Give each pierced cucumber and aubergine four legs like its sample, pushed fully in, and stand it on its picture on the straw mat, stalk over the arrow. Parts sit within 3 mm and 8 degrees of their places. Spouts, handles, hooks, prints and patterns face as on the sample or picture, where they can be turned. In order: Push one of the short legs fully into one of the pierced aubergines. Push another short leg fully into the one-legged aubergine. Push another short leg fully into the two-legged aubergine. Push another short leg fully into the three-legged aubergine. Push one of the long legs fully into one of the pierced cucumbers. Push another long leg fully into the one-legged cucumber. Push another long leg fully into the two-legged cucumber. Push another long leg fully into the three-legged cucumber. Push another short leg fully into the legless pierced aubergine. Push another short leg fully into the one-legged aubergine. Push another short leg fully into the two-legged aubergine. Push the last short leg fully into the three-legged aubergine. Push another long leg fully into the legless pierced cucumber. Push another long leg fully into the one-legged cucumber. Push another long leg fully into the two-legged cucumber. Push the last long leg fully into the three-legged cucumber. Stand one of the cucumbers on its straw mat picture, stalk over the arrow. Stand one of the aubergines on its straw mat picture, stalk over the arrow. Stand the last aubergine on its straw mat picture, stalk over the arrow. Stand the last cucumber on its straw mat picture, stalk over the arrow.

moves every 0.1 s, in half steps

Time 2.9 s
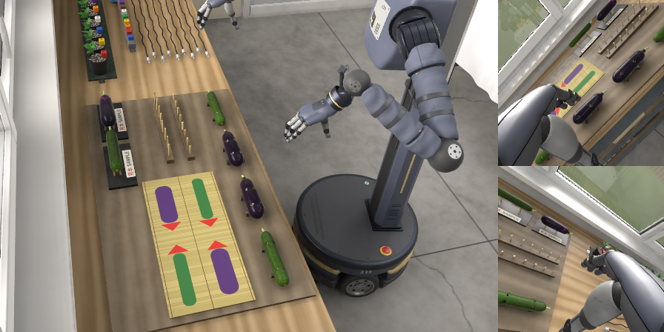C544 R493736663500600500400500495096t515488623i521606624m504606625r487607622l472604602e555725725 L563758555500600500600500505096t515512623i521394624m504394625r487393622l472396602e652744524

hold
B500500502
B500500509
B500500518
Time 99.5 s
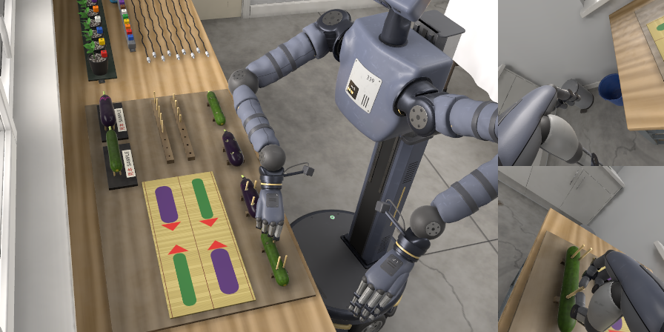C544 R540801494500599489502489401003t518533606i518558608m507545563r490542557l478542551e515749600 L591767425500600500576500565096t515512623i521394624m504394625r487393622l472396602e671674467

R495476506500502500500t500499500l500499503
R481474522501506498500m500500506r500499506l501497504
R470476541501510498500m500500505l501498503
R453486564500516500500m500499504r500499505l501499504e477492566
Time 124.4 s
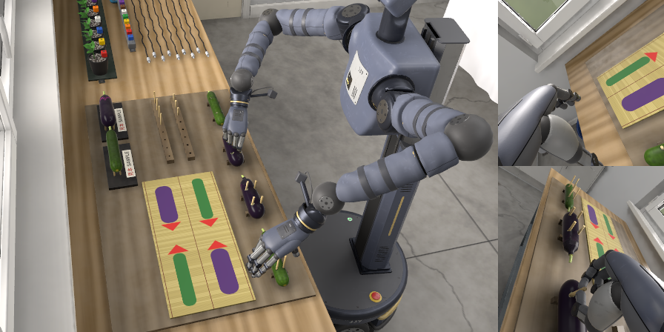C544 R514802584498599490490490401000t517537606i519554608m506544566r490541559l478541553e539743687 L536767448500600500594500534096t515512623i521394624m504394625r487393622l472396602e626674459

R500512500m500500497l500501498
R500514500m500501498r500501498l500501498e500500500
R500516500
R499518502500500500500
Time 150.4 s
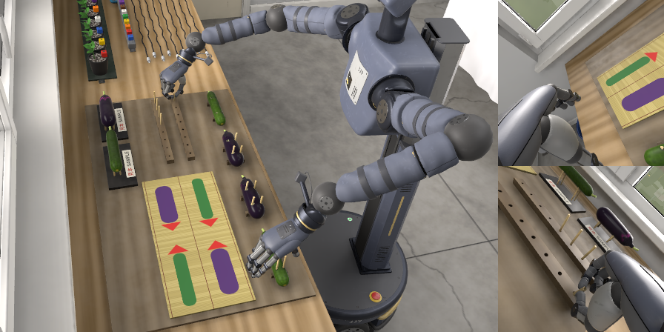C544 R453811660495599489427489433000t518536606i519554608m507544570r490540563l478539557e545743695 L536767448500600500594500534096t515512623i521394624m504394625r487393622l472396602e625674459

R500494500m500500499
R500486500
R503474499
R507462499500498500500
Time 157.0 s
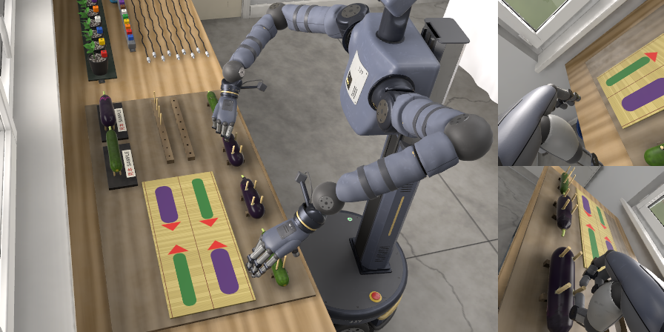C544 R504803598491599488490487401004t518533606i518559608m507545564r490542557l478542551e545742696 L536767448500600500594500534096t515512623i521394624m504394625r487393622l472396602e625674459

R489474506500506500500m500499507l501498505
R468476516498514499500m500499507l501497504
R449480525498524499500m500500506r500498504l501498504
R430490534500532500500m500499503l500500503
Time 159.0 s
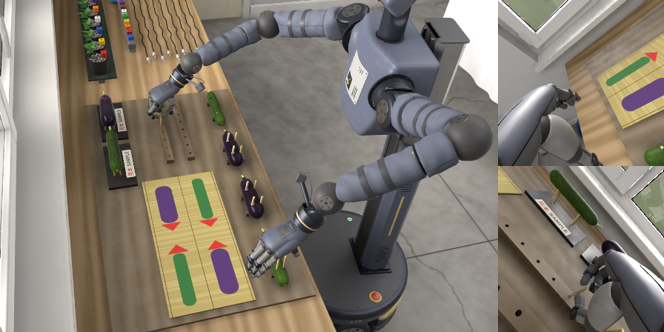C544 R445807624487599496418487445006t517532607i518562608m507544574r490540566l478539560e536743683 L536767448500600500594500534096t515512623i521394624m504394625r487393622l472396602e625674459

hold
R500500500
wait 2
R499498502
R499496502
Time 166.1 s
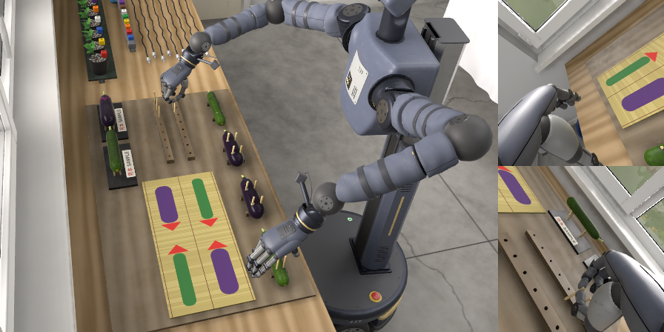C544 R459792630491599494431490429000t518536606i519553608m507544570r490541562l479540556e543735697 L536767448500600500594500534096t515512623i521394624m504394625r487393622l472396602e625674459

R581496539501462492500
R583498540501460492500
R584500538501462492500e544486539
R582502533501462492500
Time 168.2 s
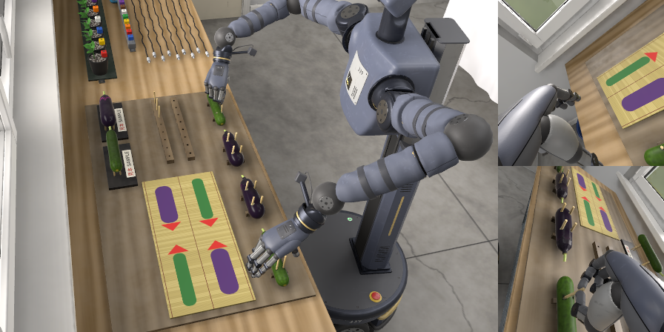C544 R497798640501600497480498402000t518536606i519553608m507544570r490541562l479540556e560733711 L536767448500600500594500534096t515512623i521394624m504394625r487393622l472396602e625674459

R500508500
hold
hold
hold
Rt501507497i501494497
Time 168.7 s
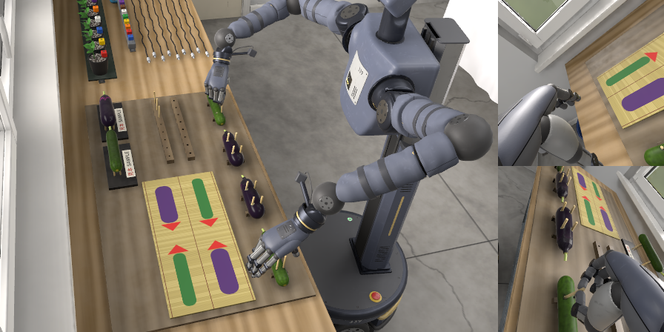C544 R497798640501600497480498402000t518536606i519553608m507544570r490541562l479540556e560734711 L536767448500600500594500534096t515512623i521394624m504394625r487393622l472396602e625674459

R500502500t502515492i503487491m500500499r500501499l500501499
R500504500t503522486i504481485m500500497r500501497l500501498
R500508500t503522486i504480484
R500512500m500500497r500500497l500501498
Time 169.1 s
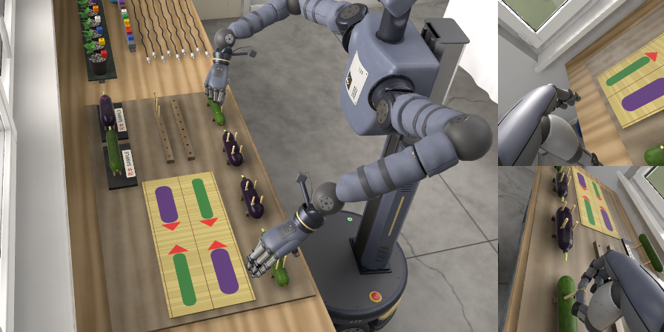C544 R497799639501600497480497402000t518538606i519553608m507544567r490542560l479541554e560734711 L536767448500600500594500534096t515512623i521394624m504394625r487393622l472396602e625674459

R501514503t503522485m500500497r500501497l500501498
R501514503i505479483l500501498
R501514503m500501498r500501498l500501498
R501516503
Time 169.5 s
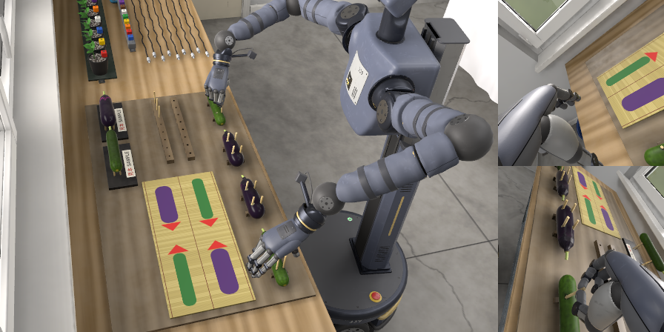C544 R497800639501600497479497402000t517538606i519553608m507544564r490542557l478542552e560735711 L536767448500600500594500534096t515512623i521394624m504394625r487393622l472396602e625674459

R501518503
R500522504
R498520504
R501520503
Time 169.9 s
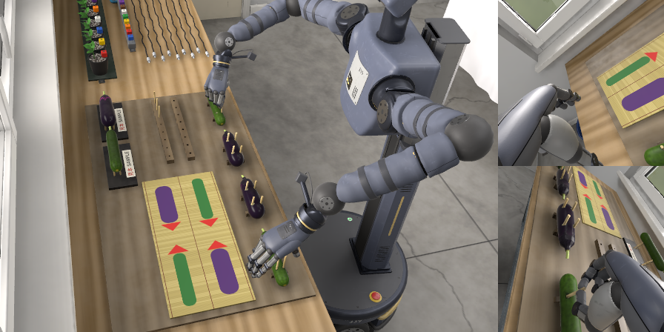C544 R497802639501600497480497402000t517538606i519553607m507545564r490543556l478542551e560735710 L536767448500600500594500534096t515512623i521394624m504394625r487393622l472396602e625674459

R503522503
hold
R500522504
hold
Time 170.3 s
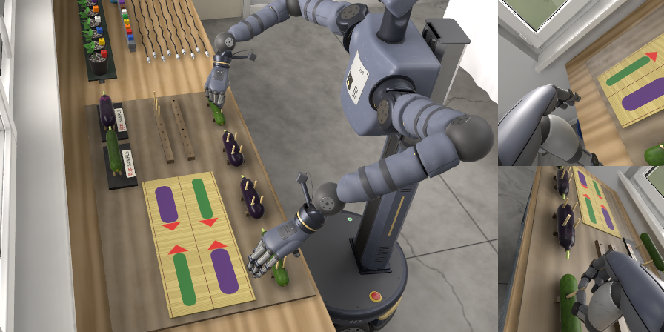C544 R497802639501600497479497402000t517538605i519553607m507545564r490543556l478542551e560735710 L536767448500600500594500534096t515512623i521394624m504394625r487393622l472396602e625674459

hold
R502520505t503517490i504483489m500500499
R500516504t501506497i501494497m500500499
R501512503500500500500t500499500i500501500m500500501e498496499
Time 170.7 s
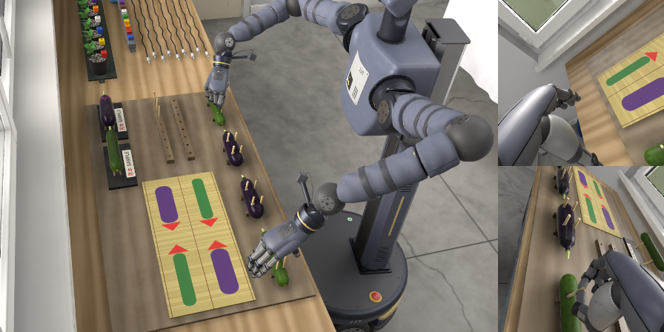C544 R497802640501600497480497402000t518538605i519552607m507545563r490543556l478542551e560735710 L536767448500600500594500534096t515512623i521394624m504394625r487393622l472396602e625674459

R500502500t500497500i500502500m500500501
R499490497t500496500i500504500
R500486496t500495501i499505500
R501480498t500495501i499507500m500499504r500499502l500498503
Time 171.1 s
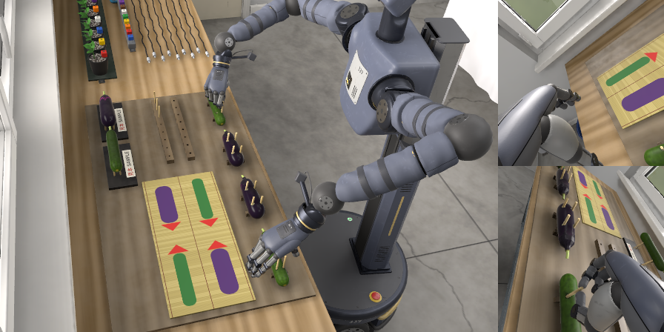C544 R497802639501600497480497402000t518535605i519555607m507545564r490543556l478542551e560734710 L536767448500600500594500534096t515512623i521394624m504394625r487393622l472396602e625674459

R496476500499502502500t500497501m499500506r500498506l500499503
R480476500499508502500t500500501m499500506r500500505l500499504
R464478497499516502500t500501500m500500506r500499503
R443484494498524504500i500500501m500500502r500500502l501498504
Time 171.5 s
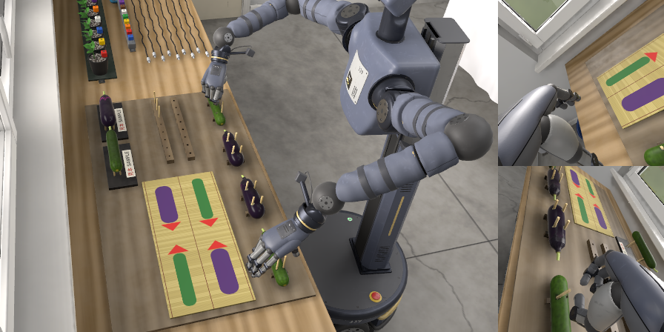C544 R493796639499600496474496404005t518532607i518561607m506544571r490541562l478541555e559733710 L536767448500600500594500534096t515512623i521394624m504394625r487393622l472396602e625674459

R426494495497530503500m500500502r500500502
R415502494496534505500m500500502r500500502l501499503
R413504494498536505500m500500502r500500502e464504473
R411502493499538506500m500500501
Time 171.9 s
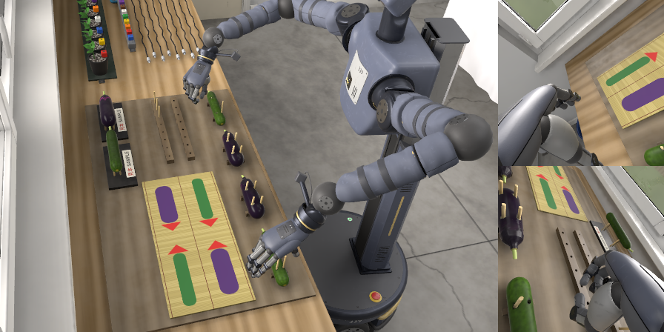C544 R476796637496600494451493413005t518532606i518561608m506544573r490541564l479539559e552735705 L536767448500600500594500534096t515512623i521394624m504394625r487393622l472396602e625674459

R411502493499538506500m500499501r500500502
R413504494498538505500r500499501
R413504494497536507500
R417506493497534507500
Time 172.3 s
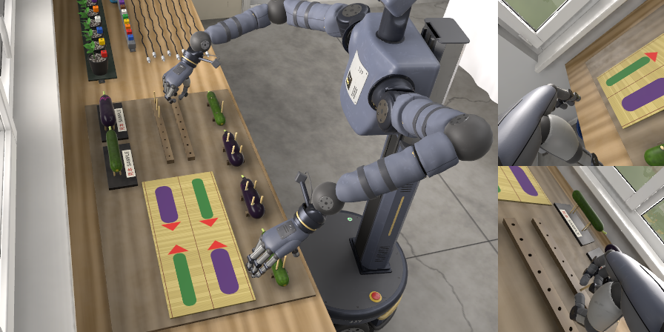C544 R456797636491599494429489430005t518533606i518561608m506543574r490540566l479539559e544737696 L536767448500600500594500534096t515512623i521394624m504394625r487393622l472396602e625674459

R424510494499532506500
R443518496500526504500
R462526496498516504500
R480534500499508502500e489510480
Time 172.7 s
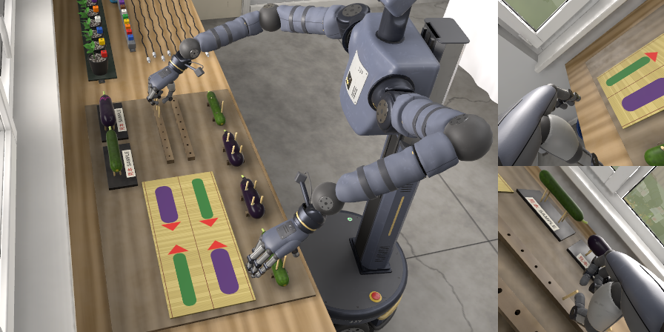C544 R443800635487599495418487444005t518533606i518561608m506543574r490540566l479539559e538740688 L536767448500600500594500534096t515512623i521394624m504394625r487393622l472396602e625674459

R493532501
R499524502
R500516500
hold
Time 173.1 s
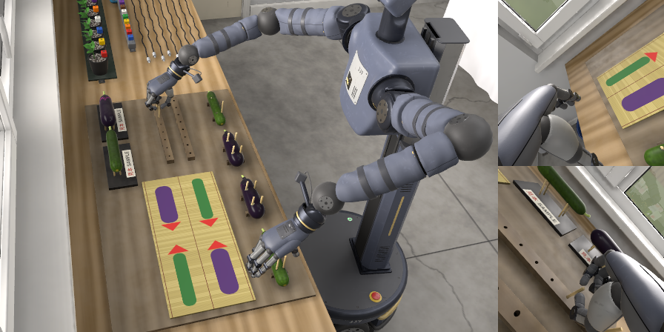C544 R442805635487599495417486446005t518533606i518561608m506543574r490540566l479539559e537741686 L536767448500600500594500534096t515512623i521394624m504394625r487393622l472396602e625674459

hold
hold
R502502501t500505501i500495500
hold
R501502498t500504500i501494500
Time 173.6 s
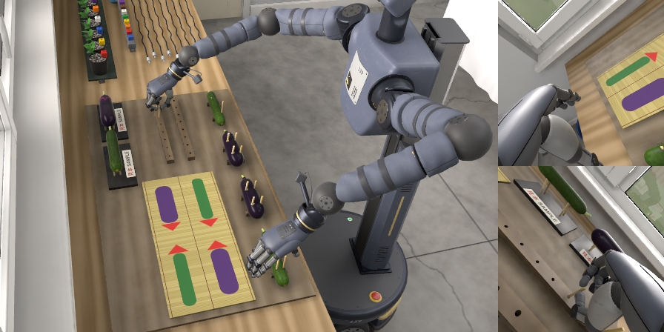C544 R442806635487599495417486445000t518536607i518558608m506543574r490540566l479539559e537742686 L536767448500600500594500534096t515512623i521394624m504394625r487393622l472396602e625674459

Ri501494499
R500500500i501494499
Rt500497499i500499499
Rt500499499i500500499m500500498r500500499l500500499
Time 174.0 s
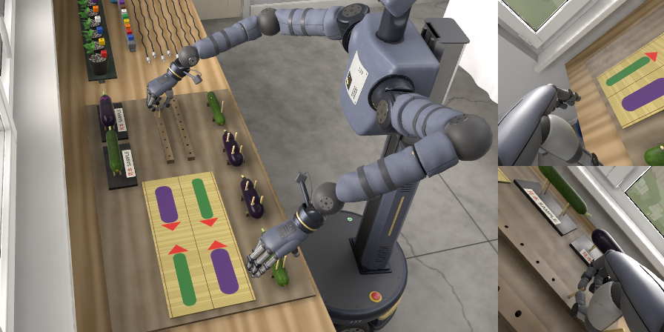C544 R442806634487599495417486445000t517536607i519553608m506543574r490540566l479539559e537742685 L536767448500600500594500534096t515512623i521394624m504394625r487393622l472396602e625674459

Rt500501499i500498499m500500497r500501498l500500498
Rr500500497
Rm500500498r500501498l500501498
Rt500502499m500500498r500500498
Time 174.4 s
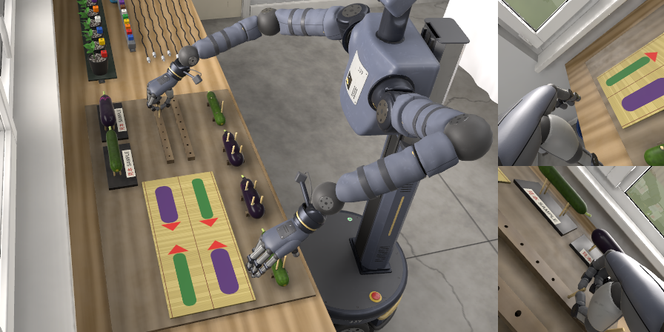C544 R442806635487599495417486445000t517535606i519553608m507543571r490540563l479539557e537742685 L536767448500600500594500534096t515512623i521394624m504394625r487393622l472396602e625674459

hold
hold
R500494500
R500486500
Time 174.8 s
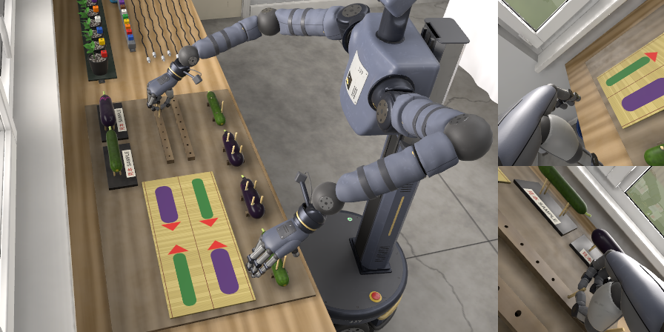C544 R442806634487599495417486445000t517536606i519553608m507543570r490540562l478540556e537742686 L536767448500600500594500534096t515512623i521394624m504394625r487393622l472396602e625674459

R502474501
R508466501500498500500
R518454504500492500500
R529450509501486498500
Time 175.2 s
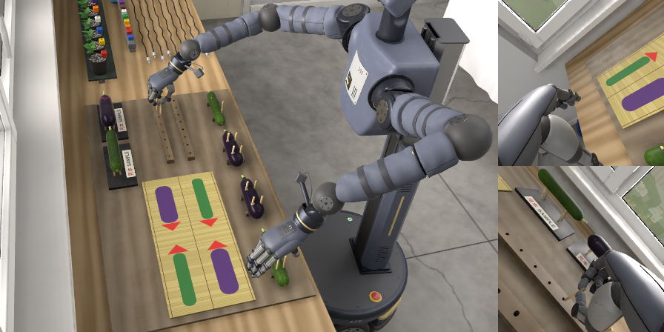C544 R444799635487599495419486443000t517536606i519553608m507543570r490540562l478540556e538738689 L536767448500600500594500534096t515512623i521394624m504394625r487393622l472396602e625674459

R546458514501478498500
R562472519500472496500
R573486524500468496500
R579496525502466496500e545488547
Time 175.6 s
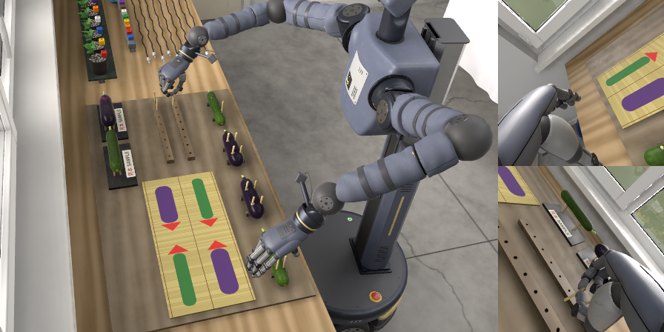C544 R457792639490599494431488429000t517536606i519553608m507543570r490540562l478540556e545736699 L536767448500600500594500534096t515512623i521394624m504394625r487393622l472396602e625674459

R581502525502464496500
R581504525501464494500
R581504525501466494500
R579504525500466496500
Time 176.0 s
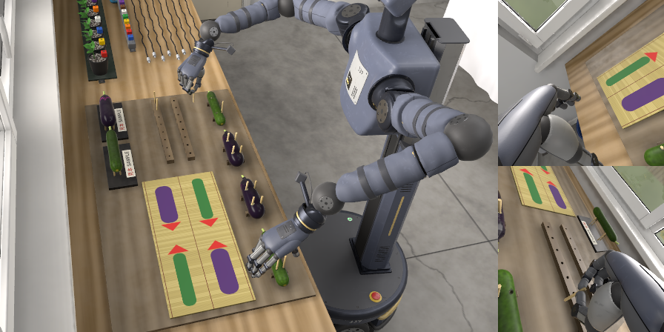C544 R474792644494600493451491413000t517536606i519553608m507543570r490540562l479540556e555734707 L536767448500600500594500534096t515512623i521394624m504394625r487393622l472396602e625674459

R575506519500466496500
R573508509502468495500
R564510498502474496500
R553510489502480496500
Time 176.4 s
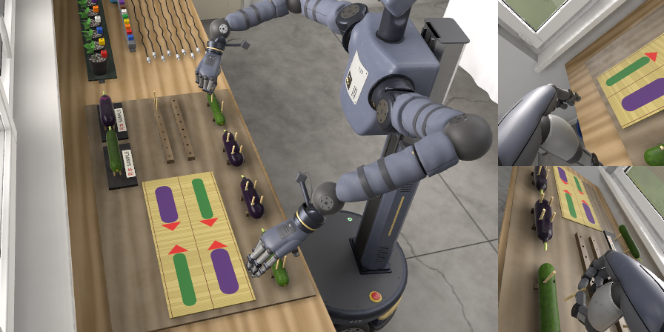C544 R490794647498600493472493404000t517536606i519553608m507543570r490540562l478540556e562733712 L536767448500600500594500534096t515512623i521394624m504394625r487393622l472396602e625674459

R538510489500486496500
R522506490499490497500
R511504494
hold
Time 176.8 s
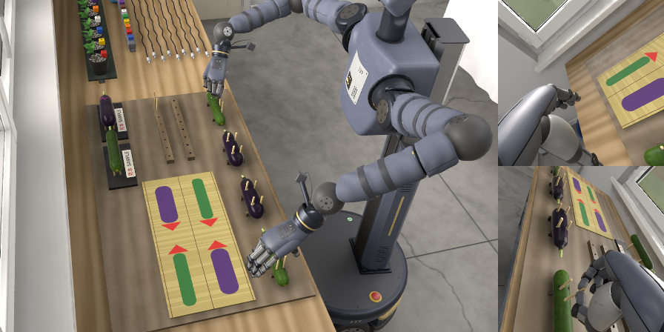C544 R496795645500600493480493402000t517536606i519553608m507543570r490540562l479540556e563733713 L536767448500600500594500534096t515512623i521394624m504394625r487393622l472396602e625674459

hold
hold
R498498495499500502500
R497498488498500504500e495498498
R496498480495500506500e495498498
